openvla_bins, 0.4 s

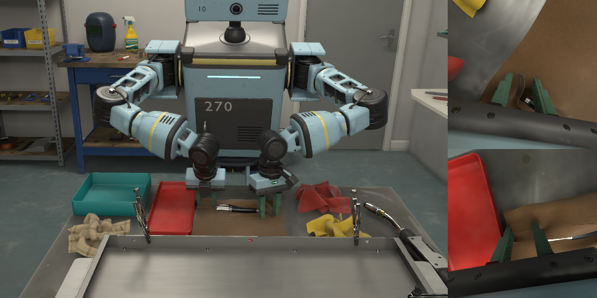R -52 159 1355, 0 75 66, 100 2 -2, 33. L 129 183 1304, -1 93 36, -92 14 -38, 35. Base. Camera 659, 1 -93 -36

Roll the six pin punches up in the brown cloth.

128 128 128 128 128 128 68 128 128 128 128 128 128 68 128 128 128
